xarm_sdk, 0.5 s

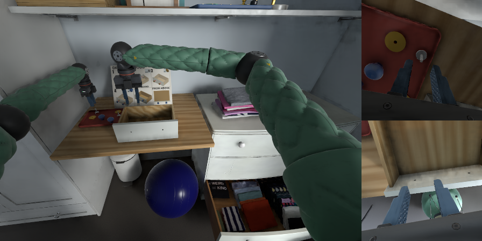R 806 36 211, -1 0 -100, -7 -100 0, 40. L 1101 311 81, 0 0 -100, 100 -5 0, 30. Base. Camera 152 -22 534, 78 -22 -58, -27 -96 0
right.set_servo_cartesian([806.4, 35.9, 210.9, 179.9, 0.5, -3.8])
right.set_gripper_position(306)
left.set_servo_cartesian([1100.6, 311.4, 80.9, 180.0, 0.2, 87.3])
left.set_gripper_position(231)
base.move(0.0, 0.0, 0.0)

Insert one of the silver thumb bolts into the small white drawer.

right.set_servo_cartesian([814.2, 64.7, 211.5, 180.0, -0.3, -8.8])
left.set_servo_cartesian([1100.8, 311.6, 80.6, 180.0, 0.1, 87.3])
